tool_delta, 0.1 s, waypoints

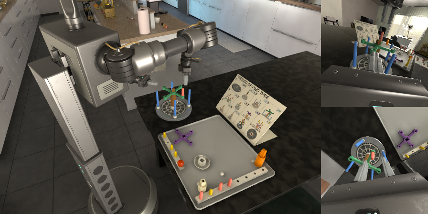R 122 672 1056, -1 100 0, -1 0 -100, 39. L -74 780 1210, 89 1 -46, -46 0 -89, 0. Base. Camera 1753, -3 64 77, 100 5 0

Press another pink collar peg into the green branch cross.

R515514477500501500500 L489500486500498500501 B500500500
